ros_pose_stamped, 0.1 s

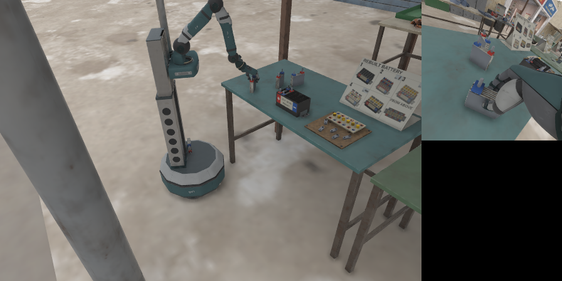R 534 9 916, 12 27 -96, 92 -40 1, 22, tips 13 28 124, 21 64 125, 5 66 125. Base. Camera 293 -1965 1919, -4 79 -61, 100 -1 -9
pose: {position: {x: 0.5336, y: 0.0091, z: 0.9165}, orientation: {x: -0.827, y: -0.543, z: -0.126, w: 0.078}}
gripper: {position: 0.0219}
thumb: {thumb_x: 0.0131, thumb_y: 0.0278, thumb_z: 0.1241}
index: {index_x: 0.0209, index_y: 0.0639, index_z: 0.1249}
middle: {middle_x: 0.0046, middle_y: 0.0656, middle_z: 0.1253}
base: {forward: 0.0000, left: 0.0000, turn_left: 0.000}

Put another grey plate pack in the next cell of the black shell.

pose: {position: {x: 0.5332, y: 0.0076, z: 0.9167}, orientation: {x: -0.855, y: -0.469, z: -0.194, w: 0.103}}
gripper: {position: 0.0069}
thumb: {thumb_x: 0.0182, thumb_y: 0.0555, thumb_z: 0.1135}
index: {index_x: 0.0201, index_y: 0.0464, index_z: 0.1182}
middle: {middle_x: 0.0040, middle_y: 0.0548, middle_z: 0.1214}
